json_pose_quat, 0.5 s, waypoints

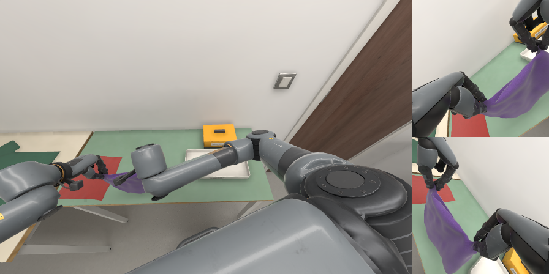R 436 72 244, 1 1 -100, 99 12 1, 0, tips 17 35 123, 24 50 125, 6 46 123, -14 43 56. L 473 263 240, 0 1 -100, -93 36 0, 0, tips 16 -38 125, 24 -54 126, 6 -54 125, -14 -43 56. Base. Camera 121 -27 739, 59 -23 -78, -36 -93 0
{"right": {"position": [0.436, 0.072, 0.244], "rotation": [0.000, -0.663, -0.748, -0.004], "gripper": 0.000, "thumb": [0.017, 0.035, 0.123], "index": [0.024, 0.050, 0.125], "middle": [0.006, 0.046, 0.123], "ring": [-0.014, 0.043, 0.056]}, "left": {"position": [0.473, 0.263, 0.240], "rotation": [0.002, -0.567, 0.824, 0.004], "gripper": 0.000, "thumb": [0.016, -0.038, 0.125], "index": [0.024, -0.054, 0.126], "middle": [0.006, -0.054, 0.125], "ring": [-0.014, -0.043, 0.056]}, "base": [0.000, 0.000, 0.000]}

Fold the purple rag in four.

{"right": {"position": [0.420, 0.078, 0.256], "rotation": [0.000, -0.671, -0.742, -0.003], "thumb": [0.021, 0.064, 0.110], "index": [0.023, 0.033, 0.117], "middle": [0.006, 0.036, 0.116], "ring": [-0.013, 0.043, 0.056]}, "left": {"position": [0.461, 0.268, 0.252], "rotation": [0.002, -0.560, 0.829, 0.004], "thumb": [0.021, -0.072, 0.108], "index": [0.022, -0.034, 0.118], "middle": [0.006, -0.041, 0.116], "ring": [-0.013, -0.042, 0.057]}}
